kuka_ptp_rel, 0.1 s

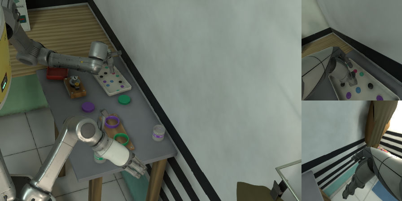R joints 17 37 -26 136 9 -97 94, 570 -241 1014, 32 38 -87, 77 -64 0, 104, tips 9 -10 133, 25 112 135, 7 113 135, -11 113 131. L joints 4 31 -16 111 -11 -105 116, 518 465 850, 32 3 -95, 8 -100 0, 5, tips 17 -35 122, 18 -67 124, 7 -47 80, -11 -44 71. Torso joints 788. Camera 454 -1177 2162, 12 73 -67, 99 -6 12

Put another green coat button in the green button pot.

L: PTP_REL {A1 0.60, A2 -1.08, A3 0.04, A4 -1.51, A5 -0.81, A6 -0.33, A7 1.76}
